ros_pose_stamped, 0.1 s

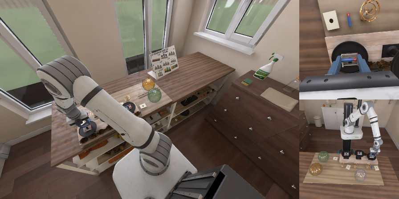R 547 239 117, 0 0 -100, -14 -99 0, 43. Base. Head -40 49. Camera -17 100 791, 50 -42 -76, -64 -77 0
pose: {position: {x: 0.5469, y: 0.2391, z: 0.1166}, orientation: {x: -0.997, y: 0.071, z: -0.001, w: 0.002}}
gripper: {position: 0.0433}
base: {forward: 0.0000, left: 0.0000, turn_left: 0.000}
head: {pan: -0.698, tilt: 0.856}

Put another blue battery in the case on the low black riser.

pose: {position: {x: 0.5472, y: 0.2378, z: 0.1133}, orientation: {x: -0.997, y: 0.073, z: -0.003, w: 0.001}}
gripper: {position: 0.0323}
